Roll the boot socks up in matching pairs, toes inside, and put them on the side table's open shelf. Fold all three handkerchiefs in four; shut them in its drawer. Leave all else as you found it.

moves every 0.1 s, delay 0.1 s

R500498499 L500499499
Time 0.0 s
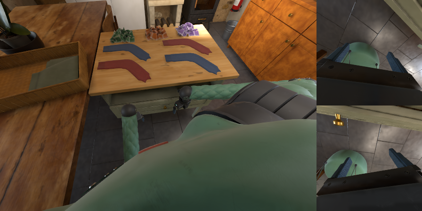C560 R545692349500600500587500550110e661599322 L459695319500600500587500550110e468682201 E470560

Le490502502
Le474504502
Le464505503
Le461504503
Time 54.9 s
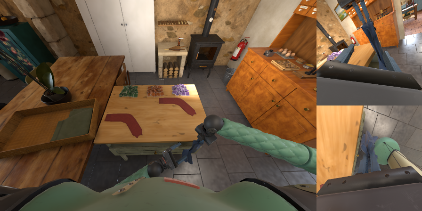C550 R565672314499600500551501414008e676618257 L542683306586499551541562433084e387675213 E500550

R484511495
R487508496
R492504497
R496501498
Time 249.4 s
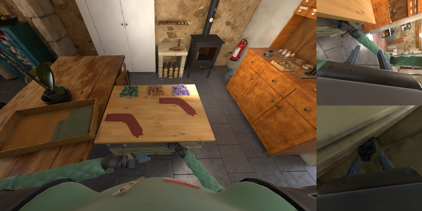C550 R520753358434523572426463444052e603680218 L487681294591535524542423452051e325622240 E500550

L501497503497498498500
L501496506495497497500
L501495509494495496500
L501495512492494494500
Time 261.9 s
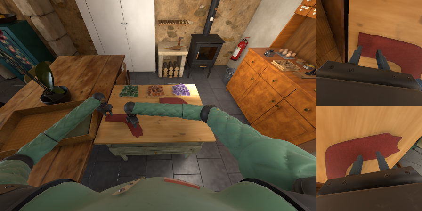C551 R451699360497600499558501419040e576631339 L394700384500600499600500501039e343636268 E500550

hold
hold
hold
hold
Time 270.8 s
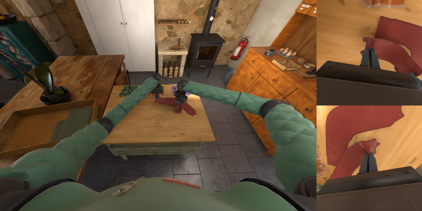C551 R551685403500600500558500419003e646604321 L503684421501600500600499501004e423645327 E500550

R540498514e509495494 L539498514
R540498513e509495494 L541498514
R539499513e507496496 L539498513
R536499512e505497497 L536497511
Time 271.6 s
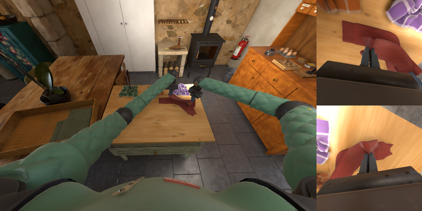C551 R580685413500600500558500419003e654599314 L532684432500600500600500501004e448635336 E500550

hold
hold
hold
hold
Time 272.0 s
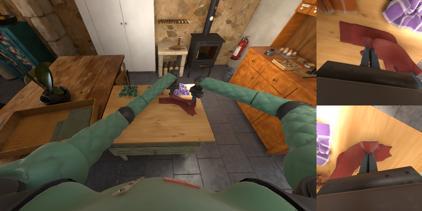C551 R581685414500600500558500418003e654599314 L533684432501600500600499501004e449635336 E500550

hold
R498498499 L498498498
R497498499 L497498498
L497498499
hold
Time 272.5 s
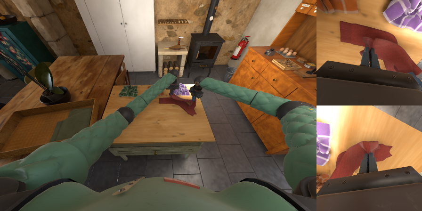C551 R580685414500600500558500418003e654599314 L532684432501600500600499501004e448635336 E500550

hold
hold
R499500499 L499499499
R497501499 L498501499
R495504499 L495505499
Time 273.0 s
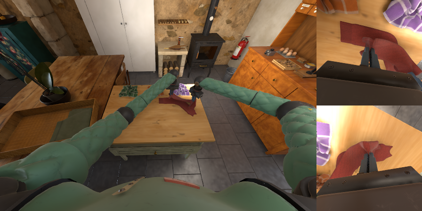C551 R580686414500600500558500418003e654600314 L532684432501600500600499501004e448635336 E500550

R493507500 L493508500
R491510500 L491509500
R490510500 L490510500
R489509500 L489510500
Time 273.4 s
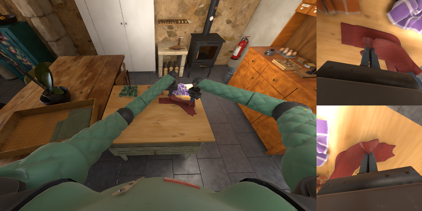C551 R578690414500600500558500418003e652602315 L530688433501600500600499501004e447636335 E500550

R489508501 L489509501
R488509501 L488509501
R488510501 L488510500
R488510500 L488510500
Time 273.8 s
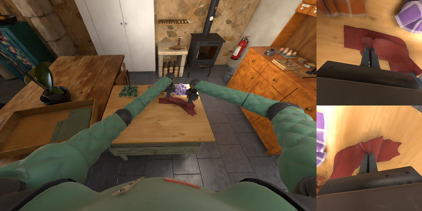C551 R572695415500600500558500418003e647605318 L524694433501600500600499501004e444638334 E500550

R490509500 L489510500
R490509500 L489511500
R491509500e485507510 L490512500
R492510500 L491511500
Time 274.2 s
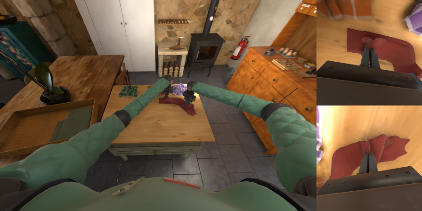C551 R569700415500600500558500418003e644608319 L520699434501600500600499501004e443640332 E500550

R493509499 L492511500
R494509498 L493511500
R496507499 L494509500
R498505499 L496505499
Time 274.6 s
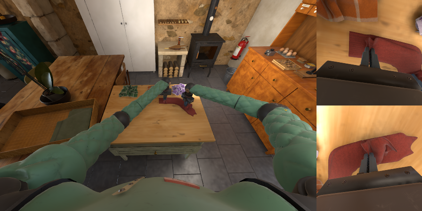C551 R567705415500600500558500418003e642610320 L518704434501600500600499501004e442641331 E500550

R500502498 L498503499
R500500498
hold
L499499499
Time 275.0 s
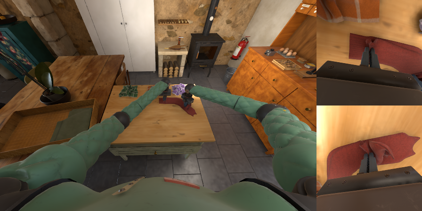C551 R567706415500600500558500418003e642611320 L517706435501600500600499501004e442641331 E500550

hold
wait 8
R498498498 L499498497
L499499496
R498499498
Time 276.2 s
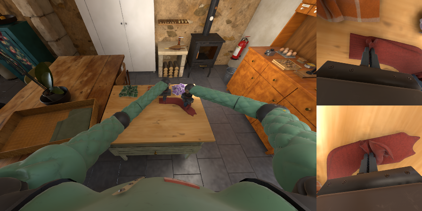C551 R566706415500600500558500418003e642611320 L517706434501600500600499501004e442641331 E500550

R497500497 L499500497
L499500496
R498501498 L499501496
L499502497
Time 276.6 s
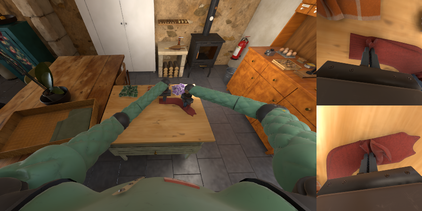C551 R566706415500600500558500418003e641611320 L517706433501600500600499501004e441642331 E500550

R499498499 L499498499
hold
hold
L499499498
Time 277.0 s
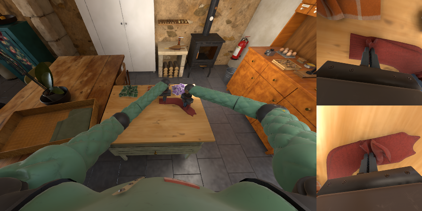C551 R566706415500600500558500418003e641611320 L517706433501600500600499501004e441642331 E500550

hold
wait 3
R499499498500500500510 L499499499500500500505
R499499497500500500506 L498499499
R501499496500500500512 L497499499500500500511
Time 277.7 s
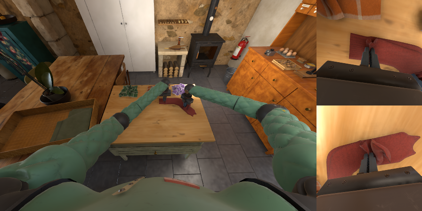C551 R566706414500600500558500418005e642611320 L517706433501600500600499501008e441642331 E500550

R502498496 L495499498
R502498496500500500514 L495498498500500500507
R501499496 L495499499
R501499496500500500507 L495499500500500500507
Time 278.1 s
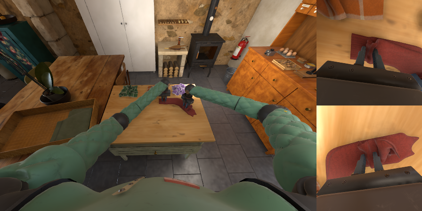C551 R567706413500600500558500418022e643611319 L516706433501600500600499501022e440642330 E500550

R501499496 L494499499
R501499496500500500508 L495499499500500500508
R502499495 L495499499
R502498495500500500507 L495499499501500500507
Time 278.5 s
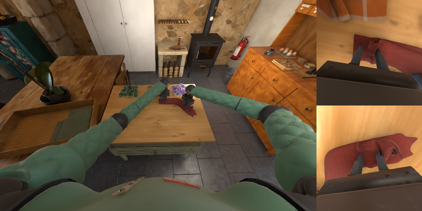C551 R568706412499600500558500418037e644611318 L514706433501600500600499501037e439643330 E500550

R502499496 L495499499
R502499496 L496499499
L497499499
hold
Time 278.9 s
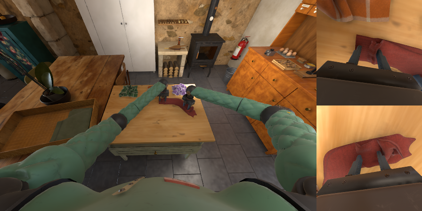C551 R568706411499600500558501418044e645611317 L512706433501600500600499501044e437643330 E500550

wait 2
R499500499
R499500499500500500490
R500500499
R500501499
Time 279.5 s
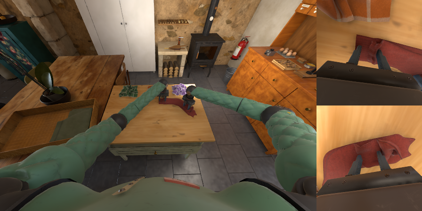C551 R569706410499600500558501418034e645611317 L512706433501600500600499501044e437643330 E500550

R499501499500500499504
R499501499500500499496
hold
hold
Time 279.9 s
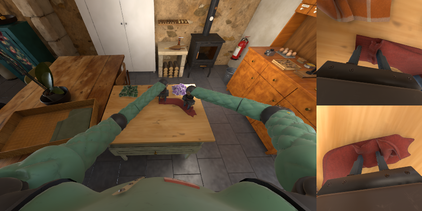C551 R569706411500600500558500418030e645611317 L512706433501600500600499501044e437643330 E500550

R500501498
R500501498500501500493
hold
R500501499500500500493
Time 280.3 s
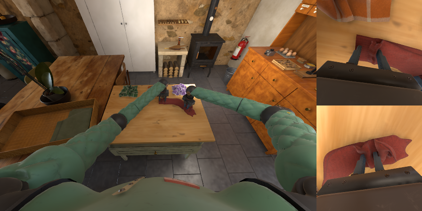C551 R569706411500600500557500418024e645611317 L512706433501600500600499501044e437643330 E500550

hold
R499502499500500500494
R499501499
R499501498500500500496
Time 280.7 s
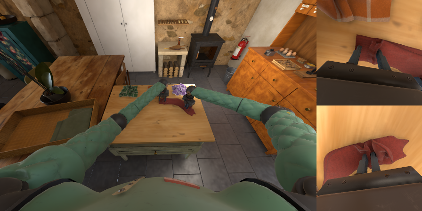C551 R569707411499600500557500418012e645611317 L512706433501600500600499501044e437643330 E500550

hold
R499501498500500500495
hold
hold
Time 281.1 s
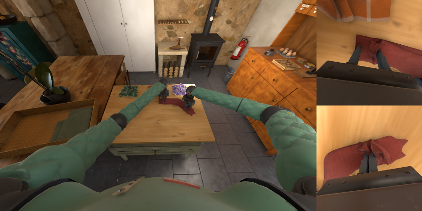C551 R569707411499600500557500418003e645611317 L512706433501600500600499501044e437643330 E500550

hold
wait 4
R499498499
hold
hold
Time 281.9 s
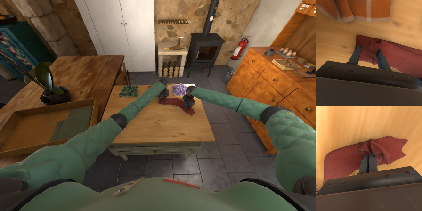C551 R569706411499600500557500418003e645611317 L512706433501600500600499501044e437643330 E500550

hold
hold
R499498499
hold
hold
